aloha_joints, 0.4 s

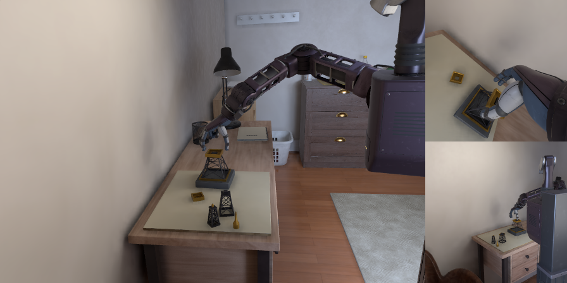R joints 110 35 -121 98 -112 46 -116, 596 -79 156, 0 0 -100, 97 23 0, 64, tips 13 1 104, 20 78 105, 5 78 105, -9 34 53, -19 34 47. Torso joints 614. Base. Camera 176 865 529, 39 -86 -32, -92 -40 -5
[1.924, 0.605, -2.112, 1.719, -1.947, 0.796, -2.025, 0.80, 0.013, 0.001, 0.104, 0.020, 0.078, 0.105, 0.005, 0.078, 0.105, -0.009, 0.034, 0.053, -0.019, 0.034, 0.047, 0.614, 0.000, 0.000, 0.000]

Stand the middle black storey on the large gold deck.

[1.901, 0.469, -2.088, 1.868, -2.098, 0.861, -1.781, 0.80, 0.013, 0.001, 0.104, 0.020, 0.078, 0.105, 0.005, 0.078, 0.105, -0.009, 0.034, 0.055, -0.018, 0.034, 0.048, 0.615, 0.000, 0.000, 0.000]
